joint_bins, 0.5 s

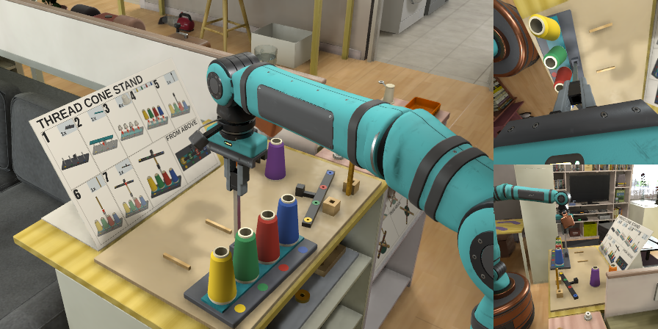R joints -5 2 94 0 83 73, 681 57 210, 0 0 -100, 93 37 0, 17. Camera -101 484 820, 73 -42 -53, -50 -87 0

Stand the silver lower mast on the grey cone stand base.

128 128 128 128 128 128 1
